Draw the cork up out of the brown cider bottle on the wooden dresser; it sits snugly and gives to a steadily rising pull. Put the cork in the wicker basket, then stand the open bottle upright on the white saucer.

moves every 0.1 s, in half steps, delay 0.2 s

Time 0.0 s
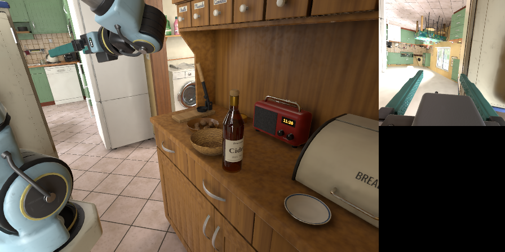C524 R425510396412515544455499411080e427458309

hold
R506500500500498497500
R513504502502496493500
R525508504502494485500
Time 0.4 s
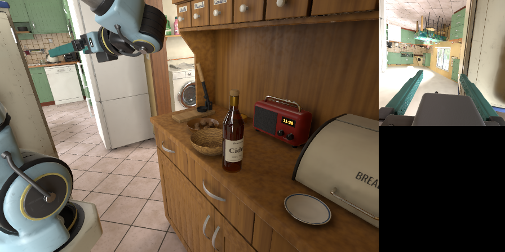C524 R426510396412517544456500410080e427458309

R539512508503492476500
R552514510504488469500
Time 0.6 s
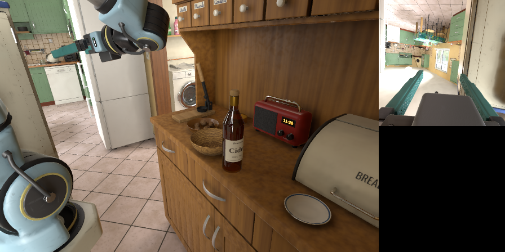C524 R429511397412522542458504409080e428458311

R557518513506486468500
R559518511505486466500
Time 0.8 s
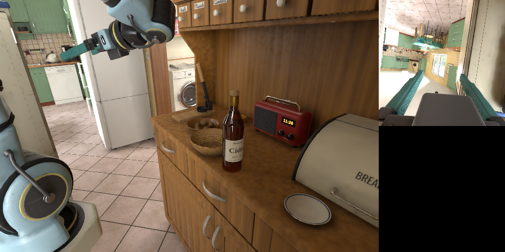C524 R433512398413529539462509408080e430457315

R559518511505486466500
R559516511506486465500
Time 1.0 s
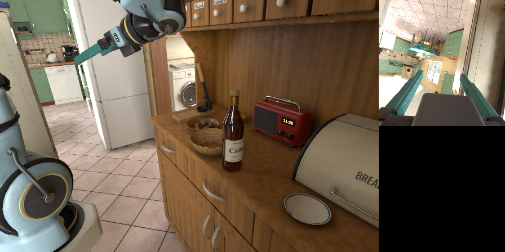C524 R441515399416542534470516406080e432457320

R560516513506486465500
R560516510505488466500
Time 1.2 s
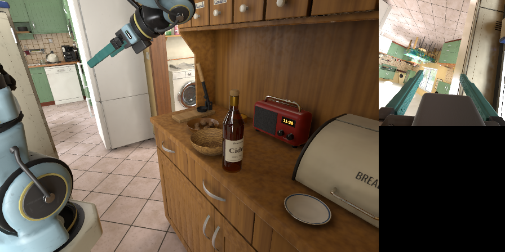C524 R446516401419550531476521405080e434457323

R562518512505488466500
R560516513505486466500
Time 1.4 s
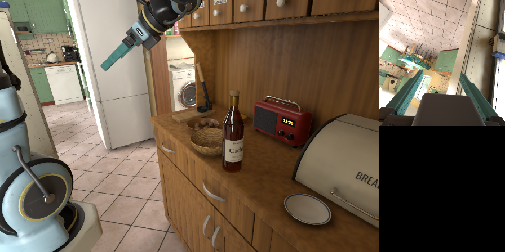C524 R453518402425559528484525404080e435457326

R560516513505486466500
R562516512506486465500
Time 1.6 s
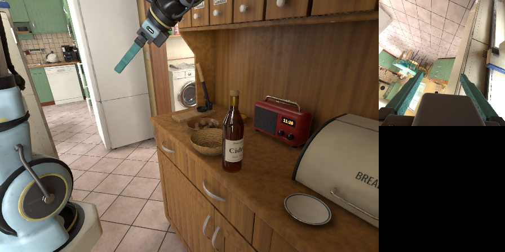C524 R459520403431568525492528404080e436457329

R562514512506486465500
R560514513505486466500
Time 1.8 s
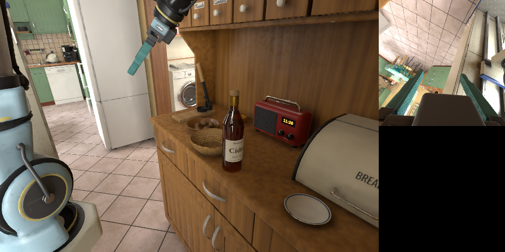C524 R466522405439576524501531405080e438457332

R563516513506486465500
R563514513506488465500
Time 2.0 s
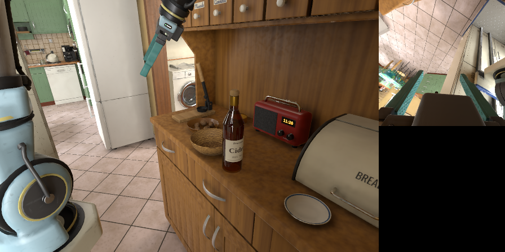C524 R474524407450584522513532406080e438458334

R563514513505488466500
R564514515505486466500
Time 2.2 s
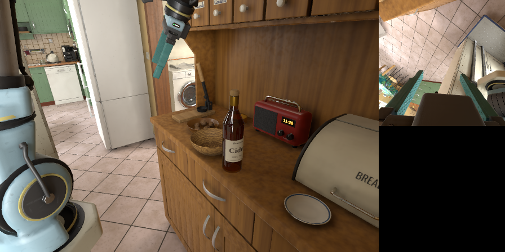C524 R480525408458588522519532407080e439458335

R564512515506486465500
R564512515506486465500
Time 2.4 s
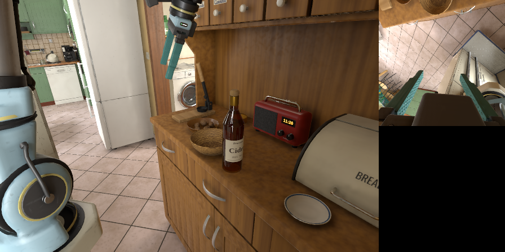C524 R489527410471593521531530410080e440458337

R563512513506486465500
R564512515506486465500
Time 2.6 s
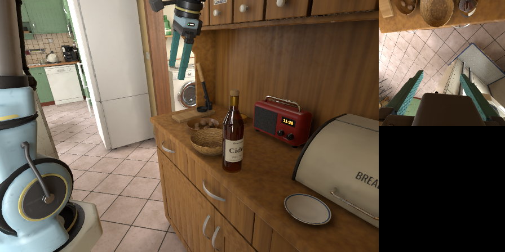C524 R494528411480595522537528411080e440458337

R562510514506486465500
R563510516506486465500
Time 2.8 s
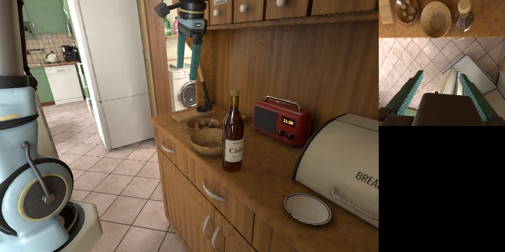C524 R503530413494597524547524415080e440458338

R563508516505488466500
R566508516505488466500
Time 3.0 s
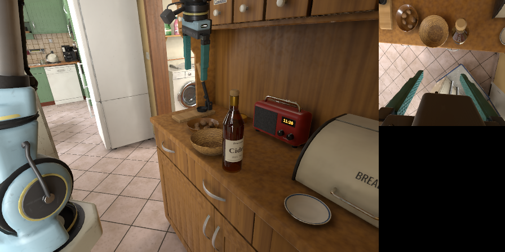C524 R509531415505597526554519418080e440458338

R564508515506486465500
R563508513506486465500
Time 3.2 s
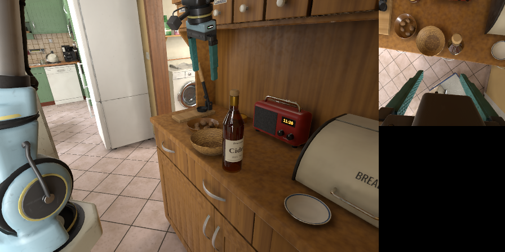C524 R515532417513595527559515420080e441458339

R559506514506486468500
R546504512504490475500
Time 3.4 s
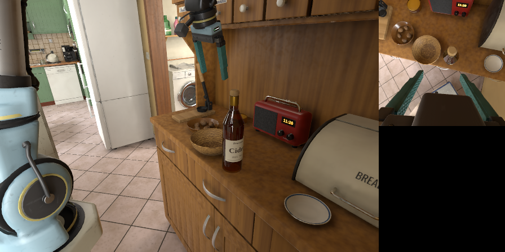C524 R522533418524592530565508424080e441458339

R531504507502494482500
R517502504502496490500
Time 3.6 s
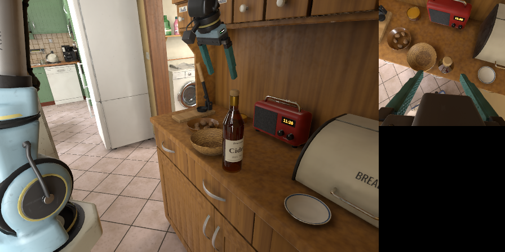C524 R527534420531589533568503427080e441459340

hold
R501498499
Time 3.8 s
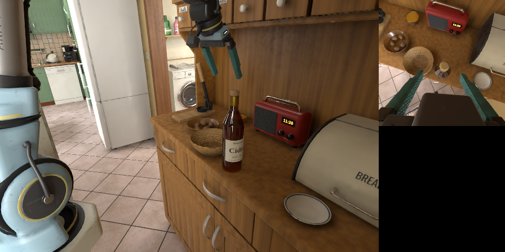C524 R529534420534587534570500428080e441459340

hold
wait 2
R503504500
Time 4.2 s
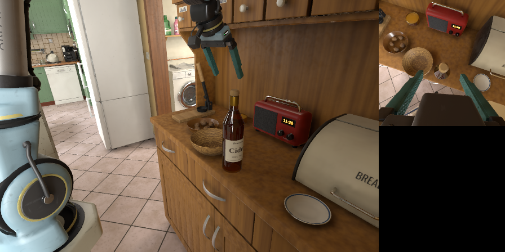C524 R529534420534587534570500428080e442459340

R504512502500500500493
R508524506
R514532509500500500490
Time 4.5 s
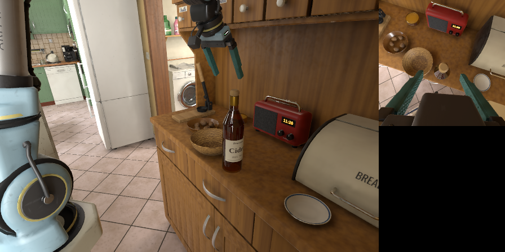C524 R530535421535587534570500428079e442459341

R516542512
R519548512501500499494
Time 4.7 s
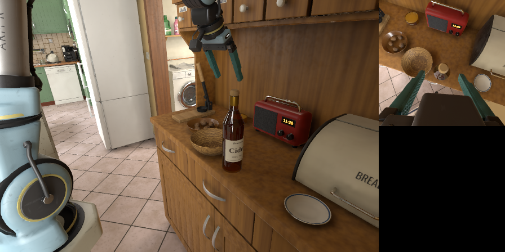C524 R531538421534588534570500428069e443459343

R519544512
R517538509500500500460
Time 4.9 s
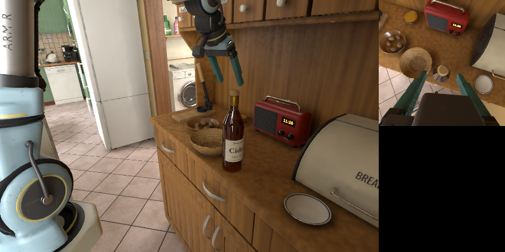C524 R533543423535588534570500428061e445460346

R510526508500500500460
R504514504500500500460
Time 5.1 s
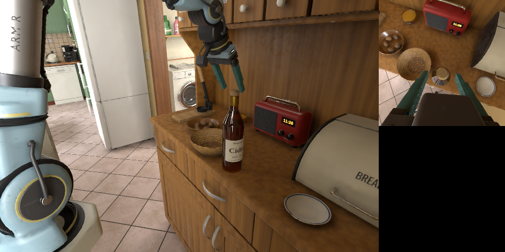C524 R535547424535587534569500428055e448461349

R501504501500500500460
hold
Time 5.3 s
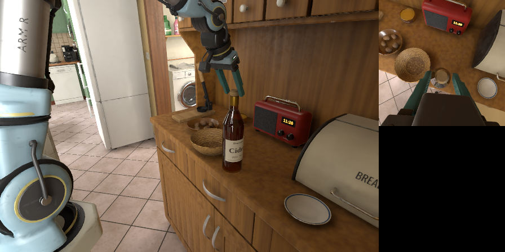C524 R536550425535587534569500428037e448462350

hold
R500500500503500503500
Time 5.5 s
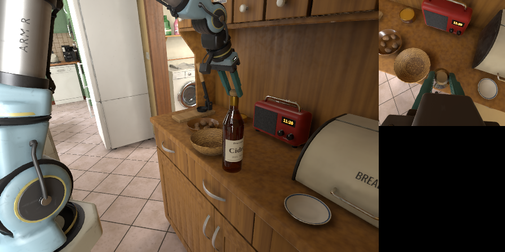C524 R536550425535587534569500428030e448462350

R500500500507500505500
R499500501508500506500
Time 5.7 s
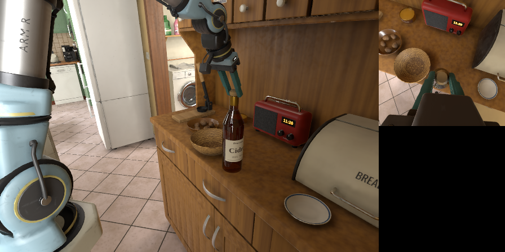C524 R536550425535587534569500428030e449462350

R497500503510500508500
R497500503508500509500
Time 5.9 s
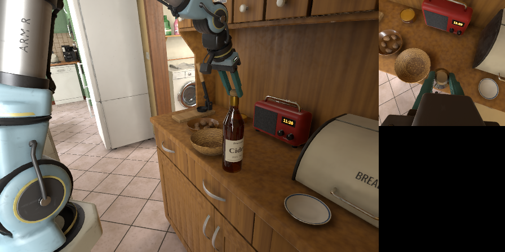C524 R536550425534587535569502428030e449462350

R499498501508500509500
R499498501507500507500
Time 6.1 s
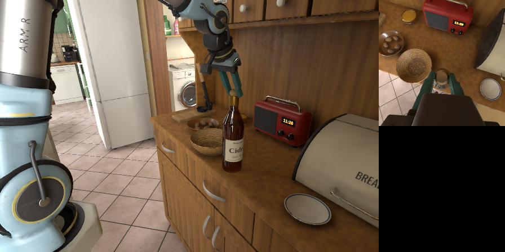C524 R536550425532587538569506428030e450462349

R497500500505500506500
R497496500
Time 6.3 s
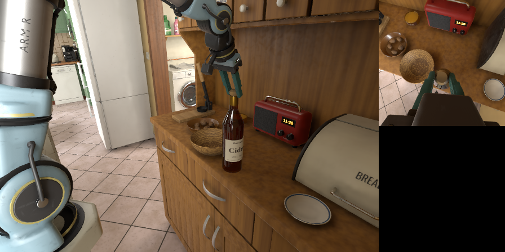C524 R536550425529587540569511428030e450462349

R499490499503500503500
R500482500501500501500
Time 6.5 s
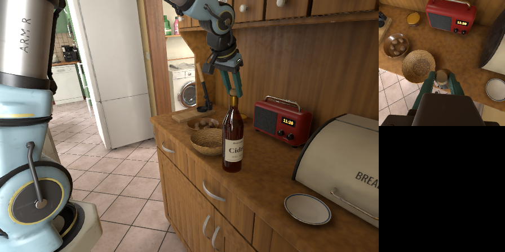C524 R536550425528587541569512428030e451462349

R500472500
R499468499499500499500
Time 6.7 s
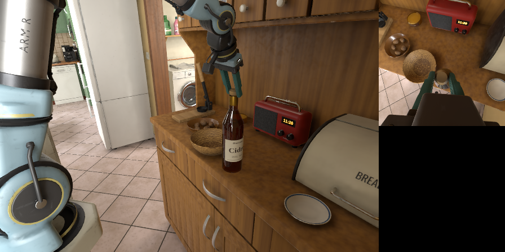C524 R536549425527587542569513428030e451462348

R500470497497500497500
R501474499496500496500
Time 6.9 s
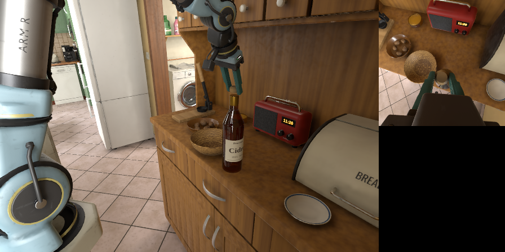C524 R536545425527587542569513428030e450461347

R501478499
R500486500497500497500
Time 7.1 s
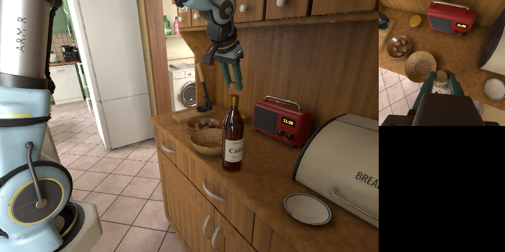C524 R536543425528587541569511428030e449461347

R499492499
hold
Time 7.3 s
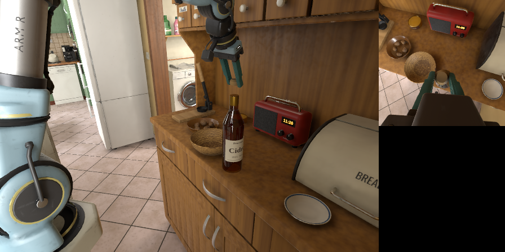C524 R536541425529587540569509428030e448461347

hold
hold
